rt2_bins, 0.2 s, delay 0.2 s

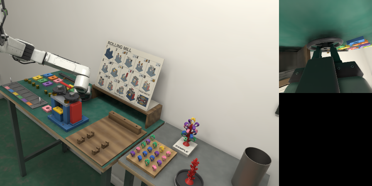R 862 256 30, 40 59 -71, -83 56 0, 31. Base. Camera 179 -851 741, 66 59 -46, 71 -70 12

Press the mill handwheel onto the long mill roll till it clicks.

0 127 128 132 128 128 128 255 128 128 128
